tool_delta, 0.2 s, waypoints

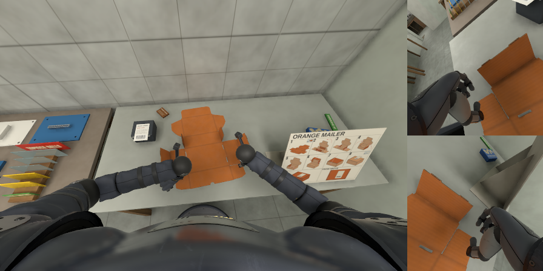R 222 712 261, -18 98 -4, 96 19 20, 17, tips 17 24 106, 17 69 108, 6 43 74, -10 40 66, -22 39 60. L -147 713 185, 18 98 4, 96 -19 20, 17, tips 17 -24 107, 17 -70 108, 6 -44 74, -10 -40 66, -21 -39 60. Base. Head 0 58. Camera 766, 0 85 53, 100 0 0

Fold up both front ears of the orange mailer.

R500498531498500500499t500500500i500500500m500500500r500500501l501499500 L500502530500500500499t500499500i500500500m500500500r500500500l501500500 B500500500 E499500
